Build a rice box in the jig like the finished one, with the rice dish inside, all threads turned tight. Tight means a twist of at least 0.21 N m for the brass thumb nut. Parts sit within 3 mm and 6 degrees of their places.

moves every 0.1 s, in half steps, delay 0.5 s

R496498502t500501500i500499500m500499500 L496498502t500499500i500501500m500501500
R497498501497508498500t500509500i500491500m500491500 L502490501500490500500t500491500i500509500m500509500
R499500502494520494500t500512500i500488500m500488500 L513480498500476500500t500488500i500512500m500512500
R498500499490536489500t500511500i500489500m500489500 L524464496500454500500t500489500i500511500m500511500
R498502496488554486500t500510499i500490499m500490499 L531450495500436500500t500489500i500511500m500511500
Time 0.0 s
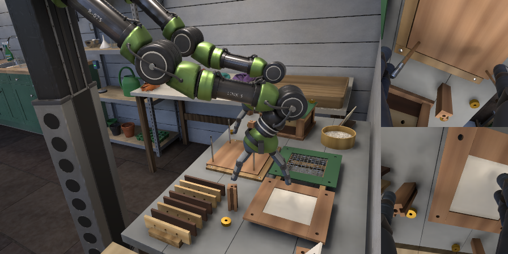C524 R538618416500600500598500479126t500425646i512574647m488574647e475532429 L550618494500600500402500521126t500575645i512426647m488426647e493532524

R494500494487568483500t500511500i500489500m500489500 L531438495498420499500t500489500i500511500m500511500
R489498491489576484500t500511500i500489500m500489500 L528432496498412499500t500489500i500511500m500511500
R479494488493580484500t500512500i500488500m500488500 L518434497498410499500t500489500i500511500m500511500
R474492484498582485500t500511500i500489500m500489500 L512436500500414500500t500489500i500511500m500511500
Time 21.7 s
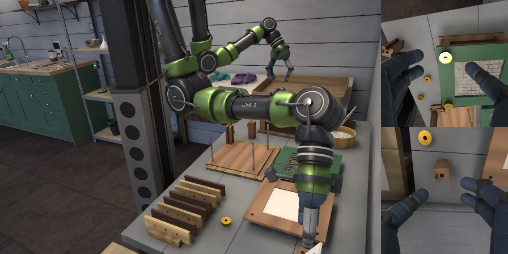C524 R546607353500600500538500592041t500470645i512529646m488529646e491555431 L597591574500600500570500429053t500536645i512465647m488465647e507559555

hold
hold
hold
hold
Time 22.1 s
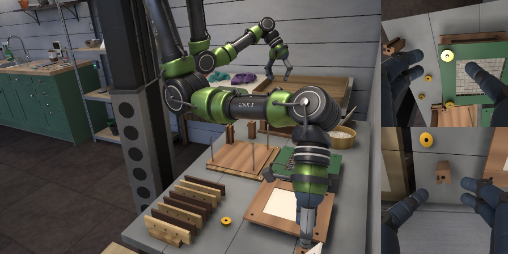C524 R545607353500600500538500592041t500470645i512529646m488529646e492555431 L596590574500600500570500429053t500536645i512465647m488465647e507559556

hold
hold
R497520501
R496540500
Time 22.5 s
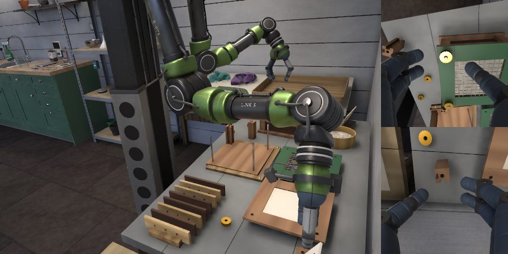C524 R546607353500600500538500592041t500470645i512529646m488529646e492555431 L596590574500600500570500429053t500536645i512465647m488465647e507559555

R491562499500502500500
R494568499
R494566499
R497554501
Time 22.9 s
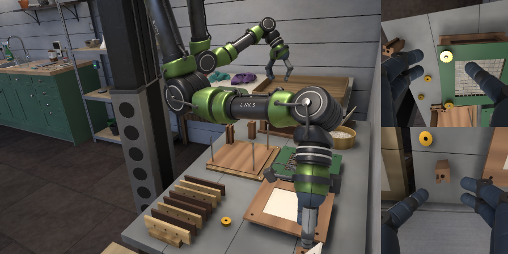C524 R546607353500600500538500592041t500470645i512529646m488529646e492555431 L597590574500600500570500429053t500536645i512465647m488465647e507559555

R497536501
R499516502498500499500
hold
hold
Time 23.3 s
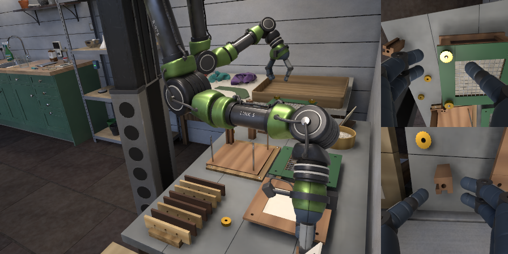C524 R545617353500600501539500592041t500470645i512529646m488529646e492555431 L596590574500600500570500429053t500536645i512465647m488465647e507559555

hold
Rt500503500i500496500m500497500
Rt500511500i500489500m500489500
Ri500489500m500489500
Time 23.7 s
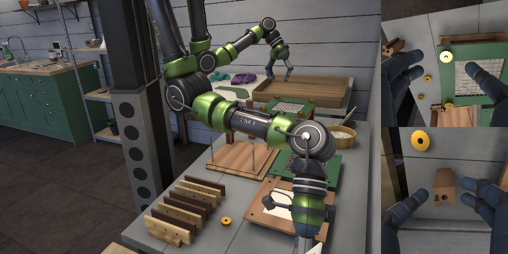C524 R545623353500600500539500592041t500470645i512529646m488529646e492555430 L597590574500600500570500429053t500536645i512465647m488465647e507559555

Rt500502500i500498500m500498500
Rt500512496i500490497m500490497
Rt500522490i500483493m500483493
R497496501t500526488i500479492m500479492
R498476503i500480492m500479492
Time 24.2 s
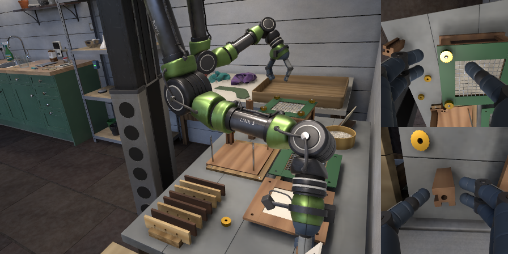C524 R545623353500600500539500592030t500476645i512523646m488523646e492555430 L596590574500600500570500429053t500536645i512465647m488465647e507559555

R496452507500498500500i500479492
R494434522500494500500t500523489m500478492
R487428541500486500500t500524488i500479491m500478491
R477436573500478500500i500478491
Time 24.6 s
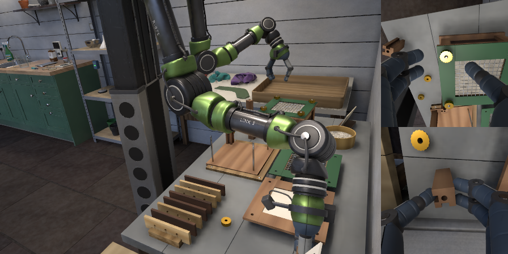C524 R545623353500600500539500592019t500482643i512518645m488519646e492555430 L596590574500600500570500429053t500536645i512465647m488465647e507559555

R468448600502468501500t500526487i500477490m500476490
R463458623503462499500
R460462632503458499500
R458464638503456499500
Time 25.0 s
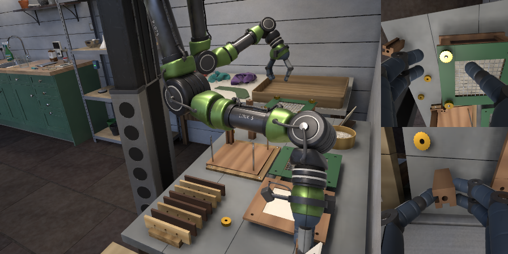C524 R544615355500600500537500593018t500483643i512518646m488518646e489556434 L597590574500600500570500429053t500536645i512465647m488465647e507559555

R457464640502456501500
R457466640502454501500
R457466640503454499500
R457466640503454499500
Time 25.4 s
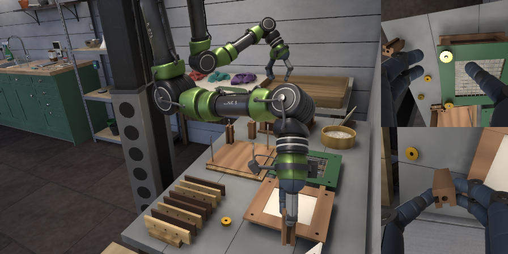C524 R540607371500600500519500598018t500483643i512518646m488518646e476559447 L596590574500600500570500429053t500536645i512465647m488465647e507559555

R457466640503456499500
R459466641502456501500
R459466641504456500500
R457468640504454500500
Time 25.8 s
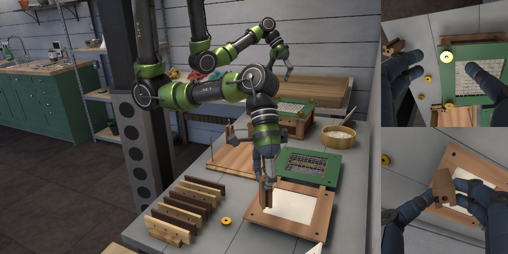C524 R533601395500600500493500600018t500483643i512518646m488518646e457557459 L596590574500600500570500429053t500536645i512465647m488465647e507559556

R457468640504454500500
R458468636503456502500
R460470632502458501500
R462470629502458501500
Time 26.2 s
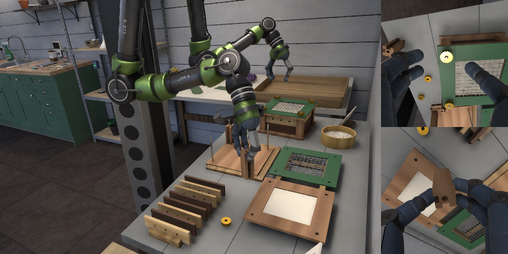C524 R526595419499600500467500595018t500483643i512518646m488518646e437551458 L596590574500600500570500429053t500536645i512465647m488465647e507559556

R464472630503458502500
R465472628503460502500
R466474626503462502500
R468488611503466502500
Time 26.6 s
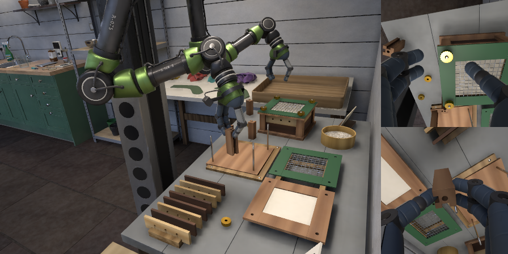C524 R519589443499600501444498583018t500483643i512517646m488518646e427546437 L596590574500600500570500429053t500536645i512465647m488465647e507559556

R473508591502472501500
R480530565502480501500
R487546541
R492542521502494501500
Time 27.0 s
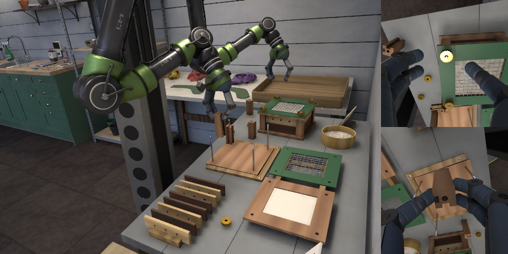C524 R514584464498600501425498566018t500483643i512517646m488518646e442548418 L596590574500600500570500429053t500536645i512465647m488465647e507559556

R496528507t500525488m500476489
hold
hold
R499500502
